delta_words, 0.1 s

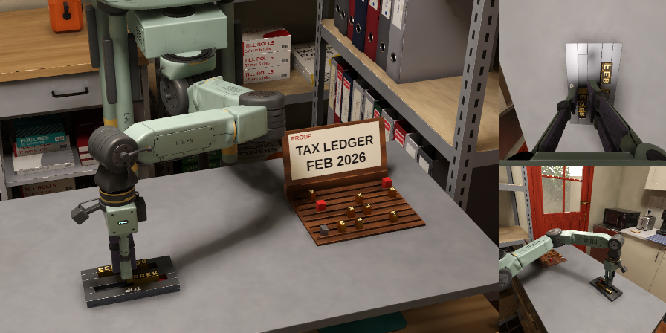R -233 939 1212, 2 100 -6, -29 6 96, 16. Base. Camera 998, 0 51 86, 100 0 0

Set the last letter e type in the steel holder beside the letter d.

R down 5 tipaway 0 close 4
